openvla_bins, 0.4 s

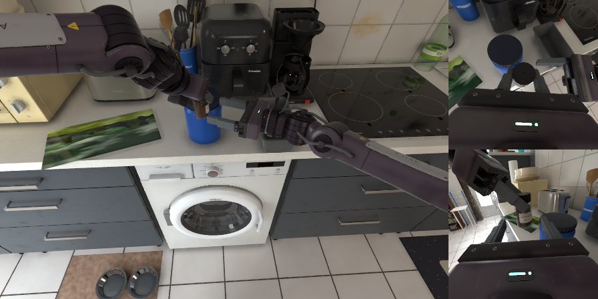R -15 -102 607, -94 -25 25, 35 -67 66, 75. L -61 -138 600, 31 5 95, 90 31 -31, 41. Camera 1483, 0 -70 -72

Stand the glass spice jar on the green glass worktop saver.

157 135 120 128 128 128 254 66 118 146 129 116 116 73
